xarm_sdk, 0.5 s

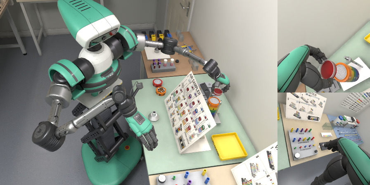R 475 -213 408, 0 0 -100, 100 0 0, 96, tips 15 -12 123, 21 106 124, 4 106 125, -13 107 122, -28 104 102. L 587 404 244, -10 10 -99, -76 -65 1, 48, tips 16 -14 124, 24 -77 126, 7 -77 125, -10 -43 56, -22 -42 51. Base. Camera 751 -634 1188, -40 56 -72, 80 60 2
right.set_servo_cartesian([475.1, -213.4, 407.6, -179.8, 0.0, 90.0])
right.set_gripper_position(850)
right.move_thumb(14.9, -12.0, 123.1)
right.move_index(21.1, 105.6, 124.2)
right.move_middle(3.9, 106.3, 125.3)
right.move_ring(-12.5, 106.7, 121.6)
right.move_little(-28.1, 104.4, 102.2)
left.set_servo_cartesian([587.0, 403.7, 243.7, 179.5, 8.0, -49.8])
left.set_gripper_position(428)
left.move_thumb(15.7, -13.7, 124.4)
left.move_index(23.9, -77.3, 125.5)
left.move_middle(6.6, -76.6, 125.0)
left.move_ring(-10.2, -42.6, 55.8)
left.move_little(-21.9, -42.0, 50.7)
base.move(0.0, 0.0, 0.0)

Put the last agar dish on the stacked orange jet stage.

right.set_servo_cartesian([474.7, -213.3, 407.8, -179.8, 0.0, 90.0])
left.set_servo_cartesian([589.3, 407.5, 187.8, 179.9, 7.9, -48.7])
left.set_gripper_position(296)
left.move_thumb(16.9, -27.8, 122.5)
left.move_index(23.0, -69.4, 124.3)
left.move_middle(6.6, -71.5, 124.3)
left.move_ring(-10.5, -42.1, 55.7)
left.move_little(-21.4, -42.0, 50.6)
base.move(-0.1, 0.1, 0.0)
